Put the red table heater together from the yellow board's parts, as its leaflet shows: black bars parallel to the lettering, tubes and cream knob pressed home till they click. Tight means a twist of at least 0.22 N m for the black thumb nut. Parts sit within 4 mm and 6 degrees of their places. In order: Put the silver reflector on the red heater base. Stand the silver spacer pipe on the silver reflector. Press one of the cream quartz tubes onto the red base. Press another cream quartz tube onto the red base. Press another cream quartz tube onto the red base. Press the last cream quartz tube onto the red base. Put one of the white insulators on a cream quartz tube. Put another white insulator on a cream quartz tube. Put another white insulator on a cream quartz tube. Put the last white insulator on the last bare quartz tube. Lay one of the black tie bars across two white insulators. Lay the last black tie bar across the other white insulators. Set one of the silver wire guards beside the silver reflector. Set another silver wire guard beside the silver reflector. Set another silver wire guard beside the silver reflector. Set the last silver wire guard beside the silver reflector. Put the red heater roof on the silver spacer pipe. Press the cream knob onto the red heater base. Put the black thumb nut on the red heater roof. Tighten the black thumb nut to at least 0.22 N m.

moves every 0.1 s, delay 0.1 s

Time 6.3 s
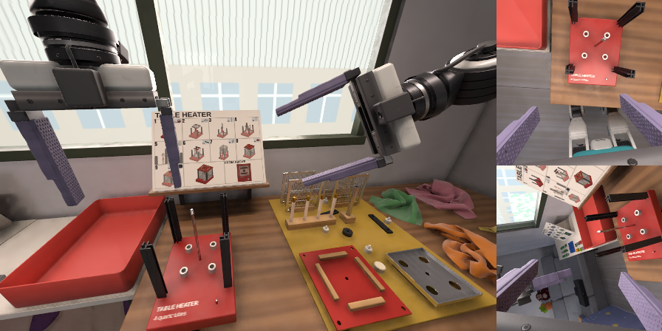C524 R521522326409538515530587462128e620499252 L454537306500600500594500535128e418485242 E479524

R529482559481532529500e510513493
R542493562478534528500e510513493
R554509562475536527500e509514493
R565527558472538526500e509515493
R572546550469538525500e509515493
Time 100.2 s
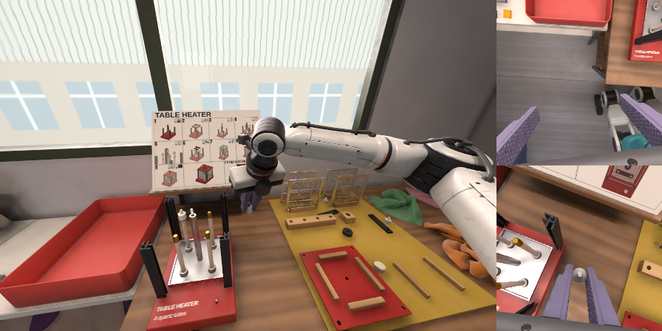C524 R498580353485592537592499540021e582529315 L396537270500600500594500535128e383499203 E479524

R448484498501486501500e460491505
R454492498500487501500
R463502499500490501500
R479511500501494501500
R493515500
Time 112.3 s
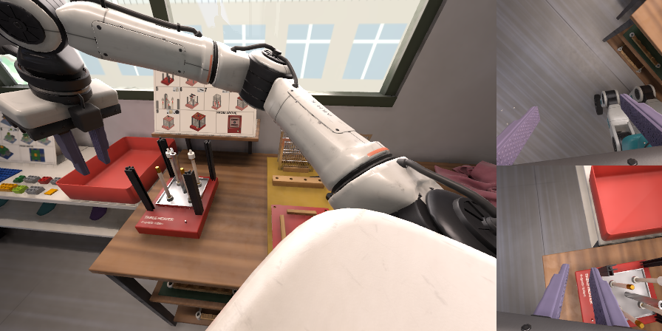C537 R414556324463592516539500592033e509515334 L388531217500600500566500575128e408494151 E451537

hold
hold
B500500495
B500500482
B500500470
R501500502 B500500467
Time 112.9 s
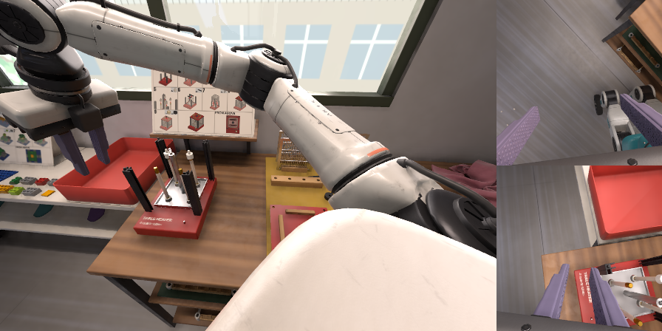C537 R414556324463592516539500592033e509515335 L388532217500600500566500575128e408494151 E451537

L500500501 B500500478
R499500498 L500500499
hold
hold
R501500501
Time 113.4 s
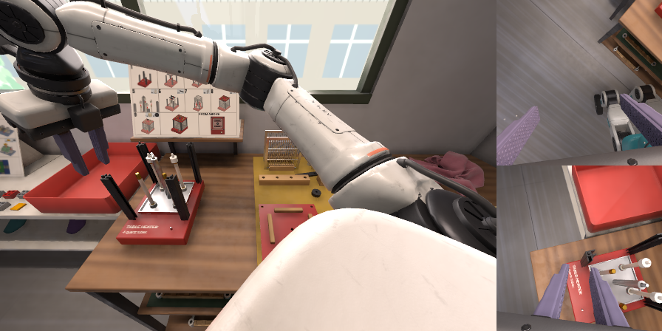C537 R414556324463592516539500592033e508515334 L388531217500600500566500575128e408494151 E451537

hold
hold
R501500501
R507502506500503500500
R515505513500506500500
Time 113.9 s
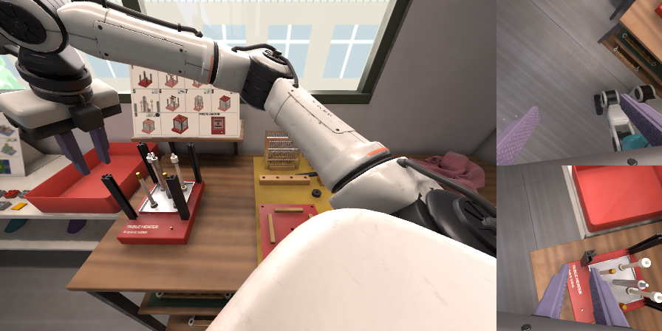C537 R415556324463592516540500592033e509515335 L388531217500600500566500575128e408494151 E451537

R526508523500510500500
R535511531500513500500
R539512534500515500500
R541513534500516499500e536504512
R543513533500516499500
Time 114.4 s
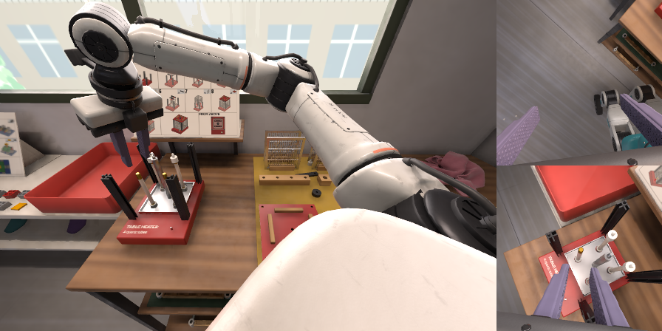C537 R432561339467591524559500581033e522518341 L388531217500600500566500575128e408494151 E451537

R543512531500516500500
R544512531500517499500
R544513530500517499500
R545513529500516499500
R546513528500516500500e536507500
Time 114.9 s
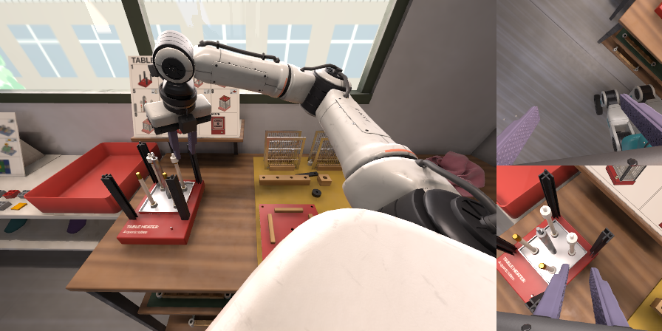C537 R456568356476591533581500559033e542523346 L388531217500600500566500575128e408494151 E451537

R547513526500517500500
R547512524500517499500
R548513523500517499500
R549513522500517499500
R550513520500518499500
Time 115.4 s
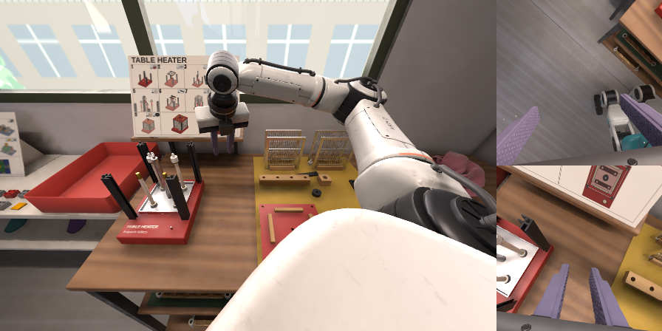C537 R482575369488591539595500530033e562528345 L388531217500600500566500575128e408494151 E451537

R549513519500518500500
R550514517500517500500
R551513516500517499500
R551513514500517499500
R552513512500518500500
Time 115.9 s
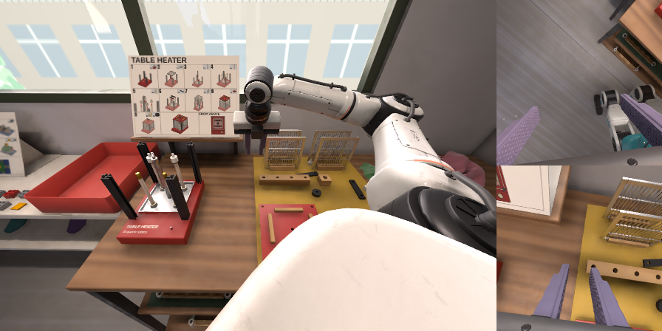C537 R509582379501591541600500498033e580535339 L388531217500600500566500575128e408494151 E451537

R553513510500518500500
R552513509500517499500
R552514507500517499500
R553513506500517500500
R553513504500517500500e522509479 Le500499500
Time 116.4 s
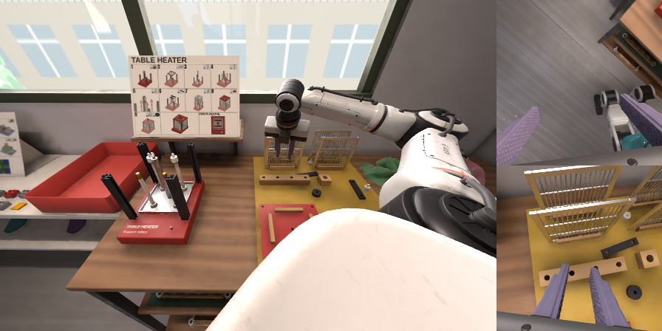C537 R538590384514592538594500465033e595540328 L388531217500600500566500575128e408494151 E451537

R553513503500517499500
R553513501500517499500
R553513499500517499500
R553512498500517500500
R553513496500517500500e515508477
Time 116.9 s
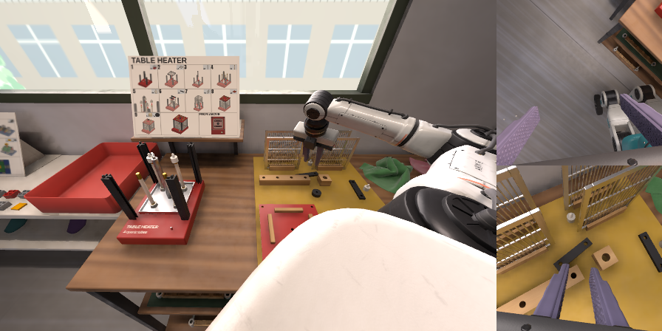C537 R568597384526591531578500437033e606544316 L388531217500600500566500575128e408494151 E451537

R552513494500517500500e513508478
R552512494500517499500e511506480
R552512493500516499500
R552512491501516500506
R552512490501516500500
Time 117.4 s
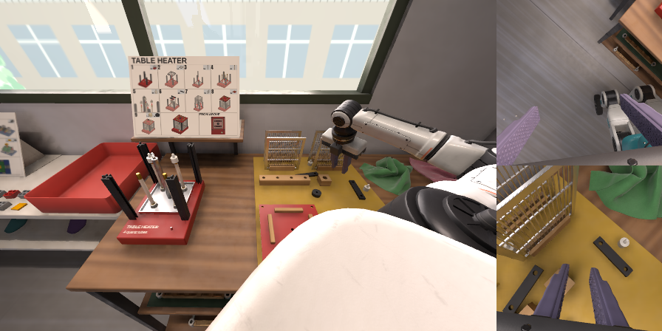C537 R596604381534592522554500416033e613547304 L388532217500600500566500575128e408494151 E451537

R551512489500516499511e507505482
R549512488500515499500
R545511488500513500500
R534507491500510500500
R520504495500506499500
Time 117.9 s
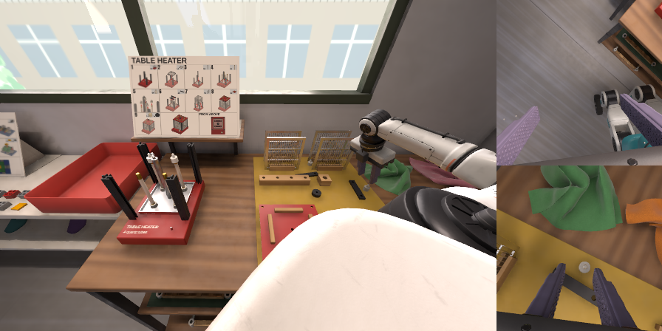C537 R623610374538592512529500404044e617549295 L388532217500600500566500575128e408494151 E451537

R509502498500503499500
R503500499500501500503
hold
hold
hold
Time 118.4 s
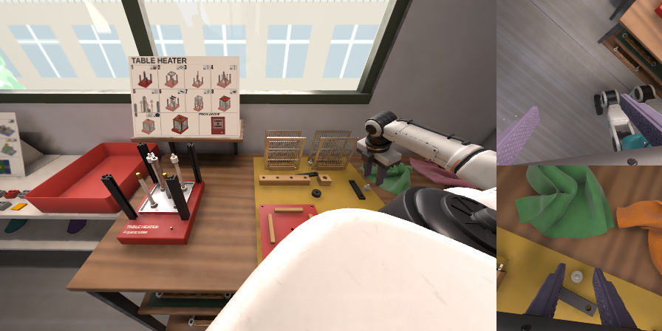C537 R626611374539591510525500403044e617549294 L388532217500600500566500575128e408494151 E451537

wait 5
R499501501
hold
hold
hold
R500508500500500500494
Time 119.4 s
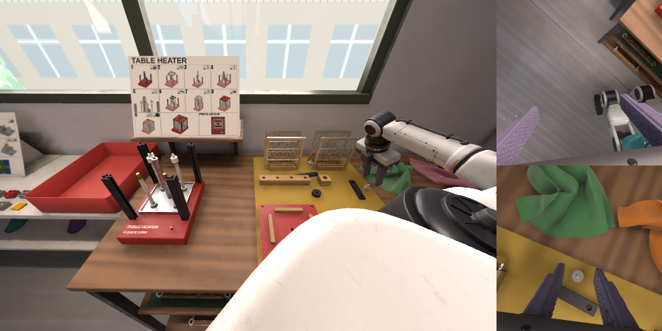C537 R626611374539591510526500403047e617549294 L388532217500600500566500575128e408494151 E451537

R499516499500500500491
R499521499
R499522500e499507500
R500519500
R500514500
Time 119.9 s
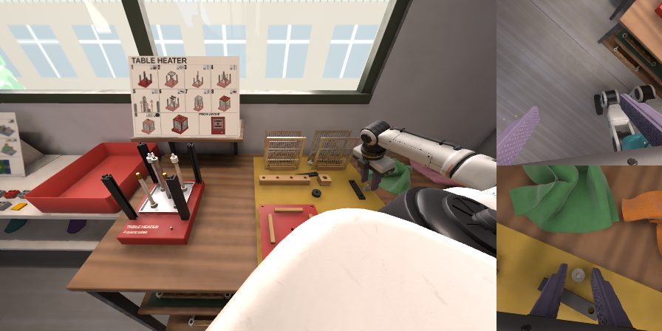C537 R626619374539591510525500403038e617550294 L388532217500600500566500575128e408494151 E451537

R500507500
R499502500
hold
R500500500500500500462
hold
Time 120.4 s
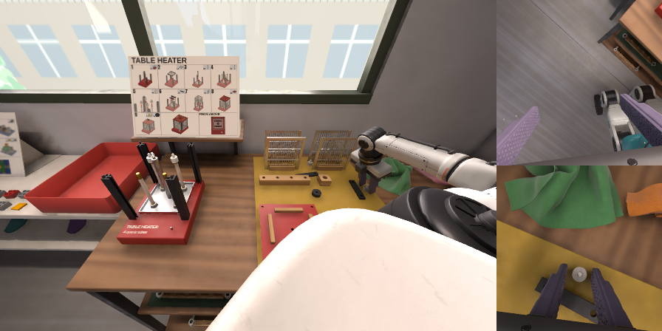C537 R626623374539591510525500403038e617551294 L388531217500600500566500575128e408494151 E451537

hold
hold
hold
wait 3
R494485501500498500500
R486472502500496500500
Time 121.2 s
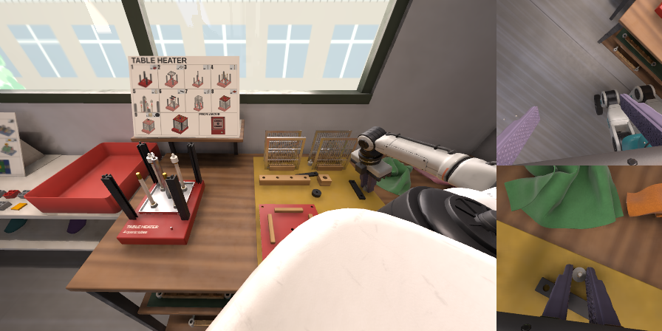C537 R626623374539591510525500403021e617551294 L388531217500600500566500575128e408494151 E451537

R470473504500491500500
R456481508500486499500
R449485509500484499500e495498514
R448486509499484500500e494499516
R448486509499484501500e493497518
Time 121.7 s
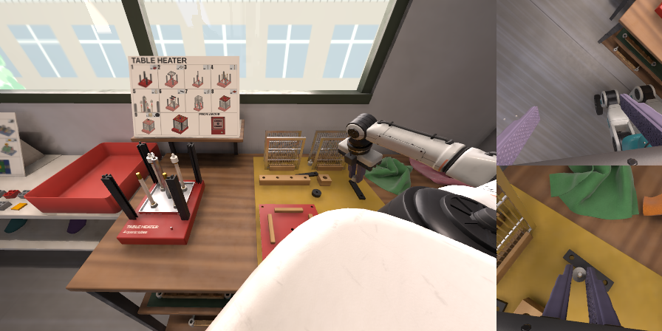C537 R608611377538591518544500410021e616548297 L388531217500600500566500575128e408494151 E451537

R448486509500484501500e491497520
R448486508500484501500e490498520
R448486508500483500500
R448486506500483500500
R447485504500484500500
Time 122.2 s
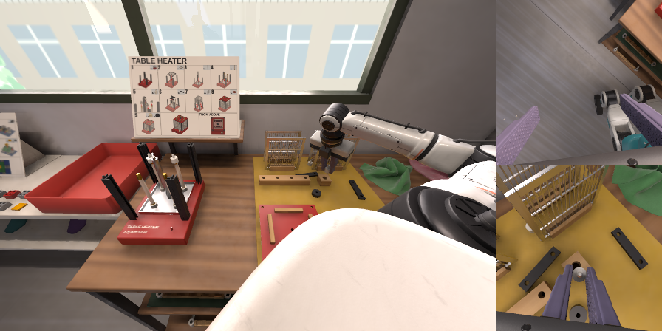C537 R579604382530591529569500428021e611547308 L388532217500600500566500575128e408494151 E451537

R447485502500484501500
R447485500499483501500
R448485499500483500500
R447485498500483500500
R447485498500483500500
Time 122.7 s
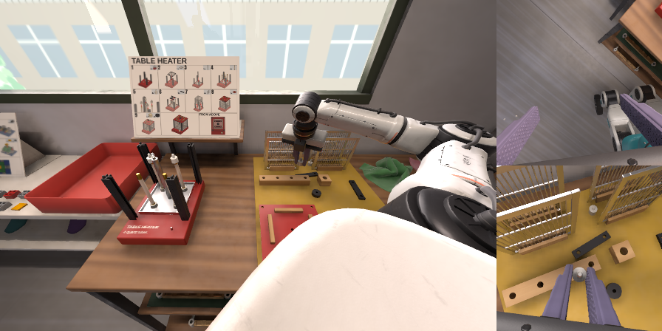C537 R550595382520591536588500453021e602543321 L388532217500600500566500575128e408494151 E451537

R447485498500483501500
R447485497500483501500
R447485496500483501500
R447485494500483500500
R447485492500483500500
